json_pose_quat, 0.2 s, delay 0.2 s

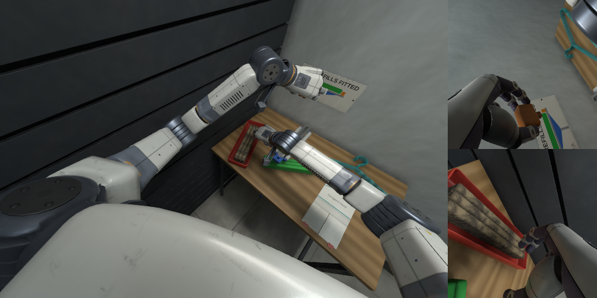R 631 19 125, 50 -12 -85, 35 93 7, 68, tips 15 5 124, 24 88 126, 6 88 125, -10 40 64, -22 39 57. L 652 -62 406, 81 -19 -56, 20 98 -4, 33, tips 20 -25 126, 26 -73 126, 3 -72 124, -10 -40 66, -22 -39 60. Base. Camera 118 27 708, 54 22 -81, 37 -93 0
{"right": {"position": [0.631, 0.019, 0.125], "rotation": [0.270, 0.183, 0.945, -0.013], "gripper": 0.068, "thumb": [0.015, 0.005, 0.124], "index": [0.024, 0.088, 0.126], "middle": [0.006, 0.088, 0.125], "ring": [-0.010, 0.040, 0.064], "little": [-0.022, 0.039, 0.057]}, "left": {"position": [0.652, -0.062, 0.406], "rotation": [0.466, 0.081, 0.879, -0.064], "gripper": 0.033, "thumb": [0.020, -0.025, 0.126], "index": [0.026, -0.073, 0.126], "middle": [0.003, -0.072, 0.124], "ring": [-0.010, -0.040, 0.066], "little": [-0.022, -0.039, 0.060]}, "base": [0.000, 0.000, 0.000]}

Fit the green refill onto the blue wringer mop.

{"right": {"position": [0.626, -0.058, 0.146], "rotation": [0.262, 0.320, 0.909, -0.052], "index": [0.024, 0.088, 0.125], "ring": [-0.010, 0.040, 0.066], "little": [-0.021, 0.039, 0.059]}, "left": {"position": [0.652, -0.061, 0.406], "gripper": 0.018, "thumb": [0.023, -0.072, 0.104], "index": [0.023, -0.050, 0.119], "middle": [0.004, -0.052, 0.116], "ring": [-0.010, -0.040, 0.067], "little": [-0.021, -0.039, 0.060]}}
